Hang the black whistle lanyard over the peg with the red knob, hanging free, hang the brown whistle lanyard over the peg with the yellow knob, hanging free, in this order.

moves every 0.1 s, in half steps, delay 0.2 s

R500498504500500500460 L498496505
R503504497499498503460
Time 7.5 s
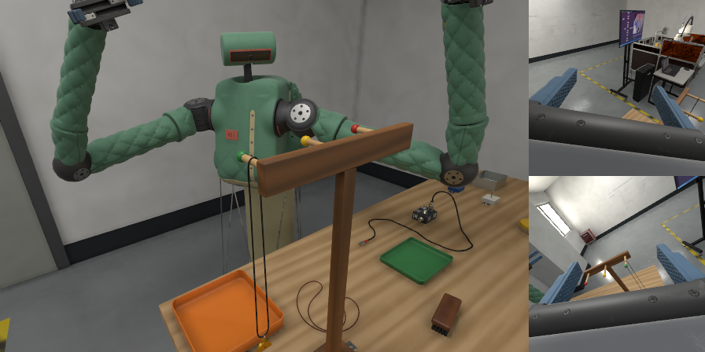C523 R423474418560508420422529444110e334579484 L609471401479507402405522522110e647588465

R512512487496494506460
R522526474492490512460
R534540461490484519462
R542552449489480522500
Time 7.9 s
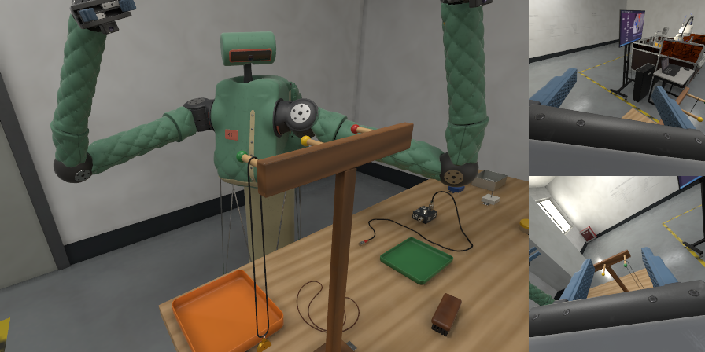C523 R426477414563509423423524440070e335581483 L609471402479507402405522522110e648588465

R544558442488480524500 L500496504
R547562440486478525500 L500496504
R548562442484478526500
R548562442487478527500e540524476
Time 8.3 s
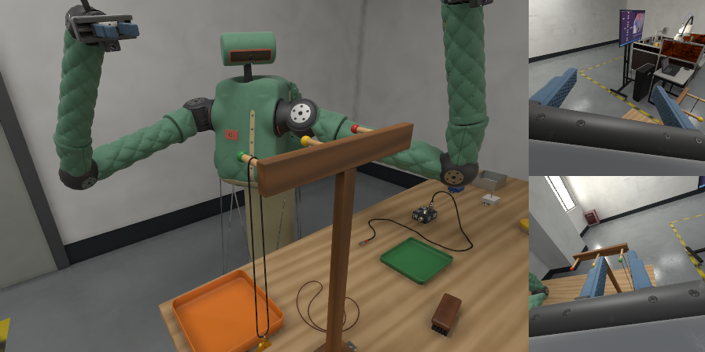C523 R436490401572515432431504428032e341586480 L609471401479507402405522522110e648588465

R549562440487478527500e545518471
R547560440486478525500e545512471
R545560441487478527500e545506471
R545562441487478527500
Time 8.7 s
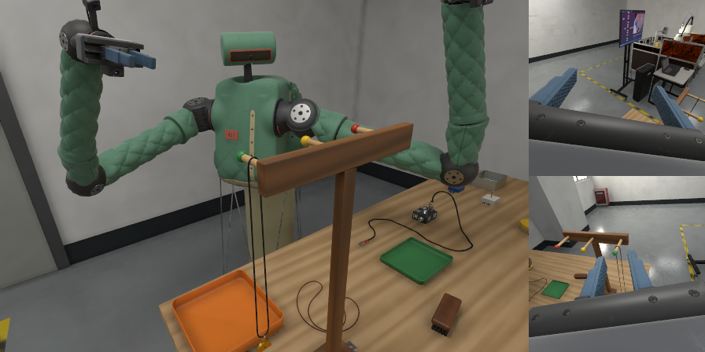C523 R447504387579523443445484418032e349590475 L609471401479507402405522522110e648588465

R545562441484478526500
R548562442485478527500
R551562445487478527500
R557560449487478527500
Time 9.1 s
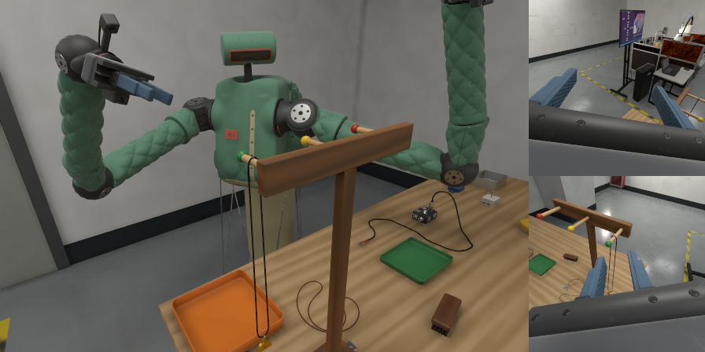C523 R458519373582534454465466413032e358589469 L609471401479507402405522522110e648587465

R561560454485478527500
R563552464486480525500e562486467
R561548474489482522500e561488469
R547536483491486516500e549488476
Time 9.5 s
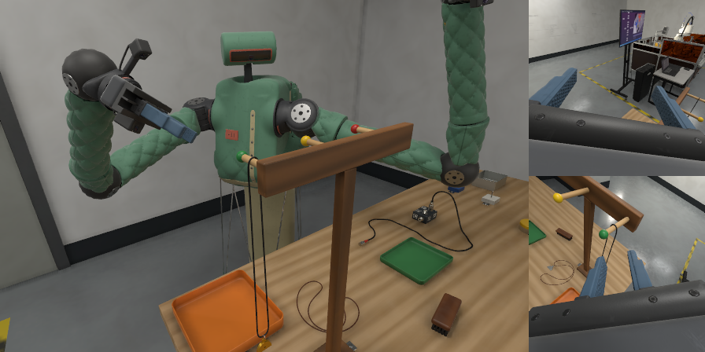C523 R471532363581546464488452413032e368585462 L609471401479507402405522522110e648587465

R535524490493490514500e538490483
R518510497
hold
R499496503498500501500
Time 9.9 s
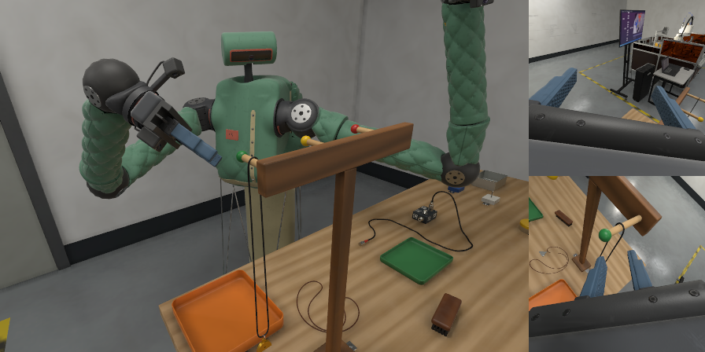C523 R480539359579552468500448415032e375584459 L609471401479507402405522522110e648587465

hold
hold
R506500500
R519508494
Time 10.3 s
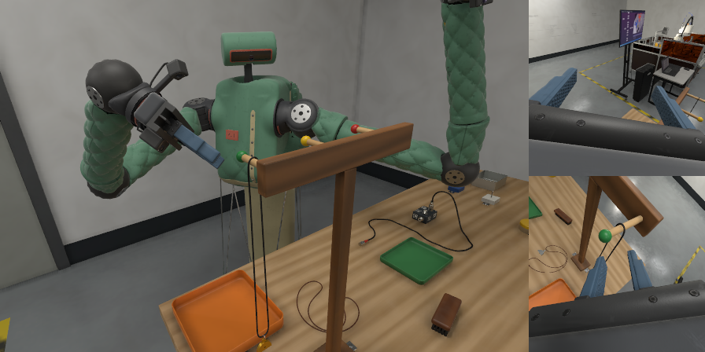C523 R480539359579553468500447415032e375584459 L609471401479507402405522522110e648587465

R530516490
R534520489
R532518487
R528516489
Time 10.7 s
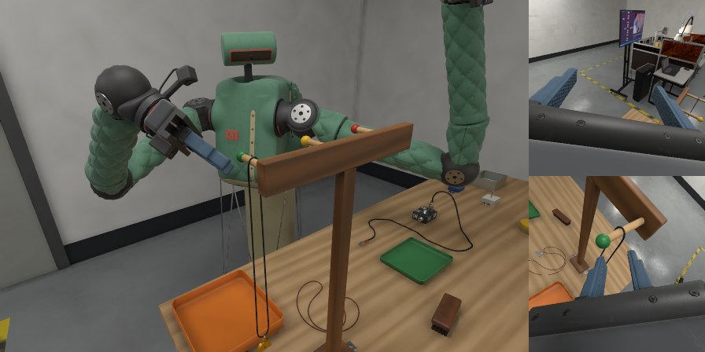C523 R486543357579553468500447415032e379584458 L609471401479507402405522522110e648587465

R527516493500500500500
R524514495
R516508496
hold
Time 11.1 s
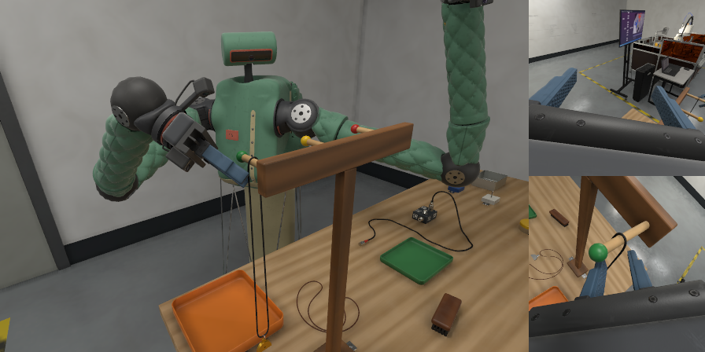C523 R492547354579553468501447415032e383585457 L609471401479507402405522522110e648587465

hold
R498496505500500500468
hold
hold
hold
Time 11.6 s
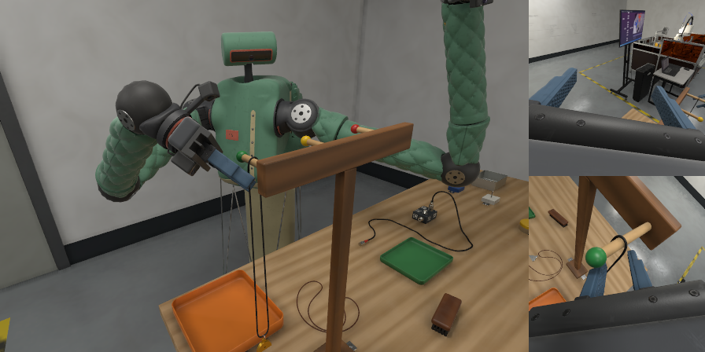C523 R493547353579553468501448415032e384585456 L609471401479507402405522522110e648587465

hold
hold
hold
hold
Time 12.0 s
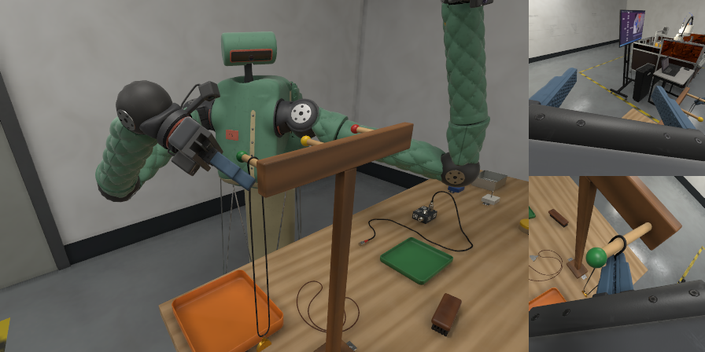C523 R493547353579553468501448415002e384585456 L609471401479507402405522522110e648587465

hold
hold
R498494505
R496492506
